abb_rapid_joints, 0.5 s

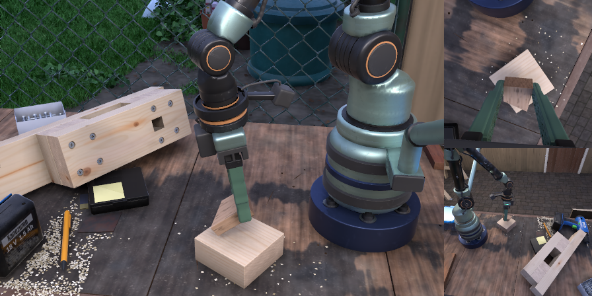R joints -32 0 142 48 16, 192 118 98, -16 -10 -98, -28 96 -5, 41. Camera 132 721 526, 12 -86 -49, -99 -14 -1
MoveAbsJ [-31.6,0.4,142.4,47.7,15.7], vmax, fine, tool0;
g_MoveTo 40.9;

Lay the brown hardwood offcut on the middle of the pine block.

MoveAbsJ [-32.3,0.8,143.2,46.6,16.4], vmax, fine, tool0;
g_MoveTo 31.0;
